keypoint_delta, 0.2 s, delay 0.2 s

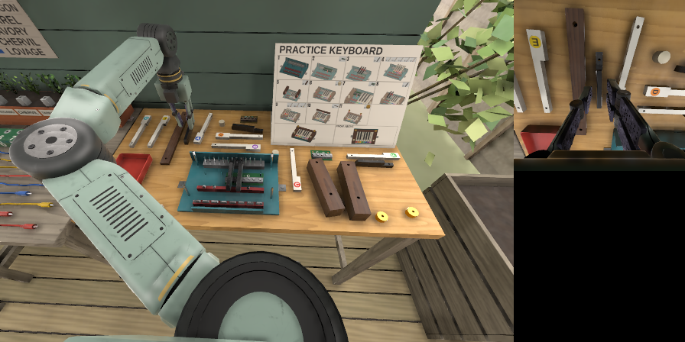R -244 438 564, 0 100 0, 100 0 0, 25. Base. Camera 497, 0 78 62, 100 0 0

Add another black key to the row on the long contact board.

R500529500499500500499500500
